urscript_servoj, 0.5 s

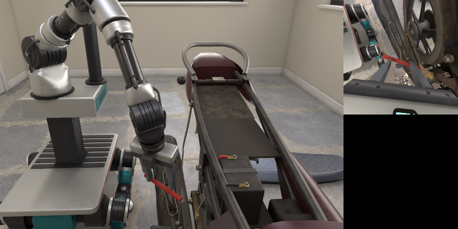R joints -53 54 -12 92 -145 -48 -134, 332 407 606, -28 11 -96, 47 88 -3, 68. Torso joints 12. Camera 988 416 1145, -90 3 -43, 4 100 0
servoj([-0.9240, 0.9371, -0.2116, 1.6012, -2.5269, -0.8435, -2.3318])
rq_move(120)
set_torso([0.012])

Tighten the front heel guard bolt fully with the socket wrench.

servoj([-0.8245, 0.9234, -0.0721, 1.6065, -2.6677, -0.7942, -2.9069])
